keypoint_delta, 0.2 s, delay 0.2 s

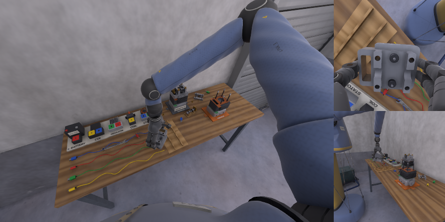R -59 675 401, 0 100 -1, -40 -1 -92, 119, tips 0 -73 177, 15 69 178, -15 69 178. Base. Head -4 47. Camera 800, 0 74 67, 100 0 0

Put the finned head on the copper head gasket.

R594461555436500498565501504t500534500i500474500m500474500 B500500500 E501500
